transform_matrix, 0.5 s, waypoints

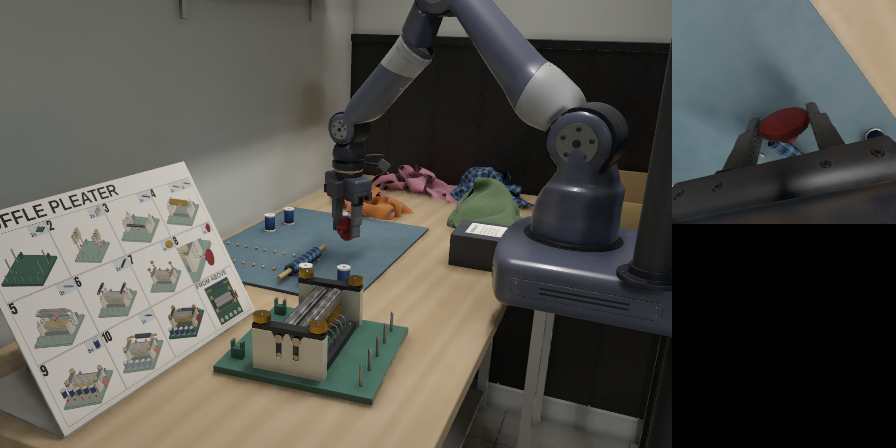R 531 -85 78, 1 -1 -100, -89 47 -1, 52. Base. Camera 5 1119 510, 40 -87 -31, -91 -42 2
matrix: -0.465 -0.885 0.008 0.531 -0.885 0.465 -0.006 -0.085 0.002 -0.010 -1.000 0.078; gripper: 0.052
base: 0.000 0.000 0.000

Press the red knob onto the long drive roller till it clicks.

matrix: -0.044 -0.999 0.003 0.445 -0.999 0.044 0.004 0.099 -0.004 -0.003 -1.000 0.094; gripper: 0.043
